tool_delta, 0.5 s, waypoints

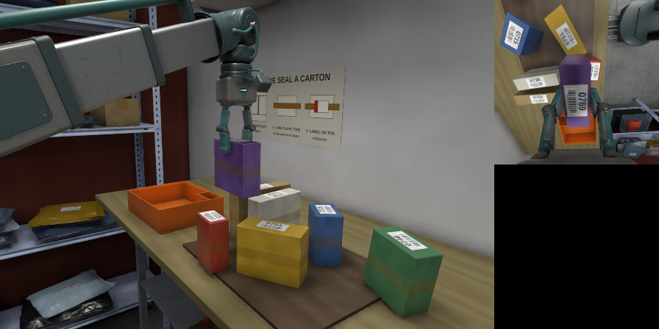R -22 90 677, 0 100 -1, -82 0 -57, 42. Base. Camera 1203, 0 19 98, 100 -1 0

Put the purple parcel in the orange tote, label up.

R291459508500500496496
